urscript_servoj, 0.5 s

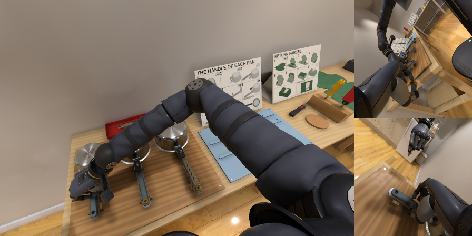R joints 85 2 -115 93 75 -25 10, 395 181 835, 3 6 -100, 1 100 7, 0, tips 17 35 106, 19 56 108, 7 43 74, -10 41 66, -21 39 60. L joints -49 57 35 110 123 -71 -110, 299 367 857, 30 -30 -91, 1 95 -31, 5, tips 18 -32 107, 18 -60 108, 7 -45 63, -10 -42 56, -22 -42 50. Torso joints 689. Base. Head -23 46. Camera 125 -31 1402, 64 -27 -72, -39 -92 0
servoj([1.4892, 0.0334, -2.0019, 1.6177, 1.3018, -0.4388, 0.1767]) # right
rq_move(255) # right
set_thumb([0.017, 0.035, 0.106]) # right
set_index([0.019, 0.056, 0.108]) # right
set_middle([0.007, 0.043, 0.074]) # right
set_ring([-0.010, 0.041, 0.066]) # right
set_little([-0.021, 0.039, 0.060]) # right
servoj([-0.8622, 1.0013, 0.6060, 1.9247, 2.1392, -1.2434, -1.9171]) # left
rq_move(242) # left
set_thumb([0.018, -0.032, 0.107]) # left
set_index([0.018, -0.060, 0.108]) # left
set_middle([0.007, -0.045, 0.063]) # left
set_ring([-0.010, -0.042, 0.056]) # left
set_little([-0.022, -0.042, 0.050]) # left
set_torso([0.689])
set_base([0.000, 0.000, 0.0000])
set_head([-0.4003, 0.7986])

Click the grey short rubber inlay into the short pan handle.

servoj([1.4414, 0.0287, -2.0096, 1.5776, 1.3040, -0.4220, 0.1357]) # right
rq_move(254) # right
set_thumb([0.018, 0.041, 0.106]) # right
set_index([0.020, 0.051, 0.107]) # right
set_middle([0.006, 0.044, 0.073]) # right
servoj([-0.8579, 1.0042, 0.6003, 1.9189, 2.1411, -1.2434, -1.9195]) # left
rq_move(255) # left
set_thumb([0.018, -0.044, 0.100]) # left
set_index([0.020, -0.048, 0.101]) # left
set_ring([-0.010, -0.043, 0.056]) # left
set_head([-0.4019, 0.7980])
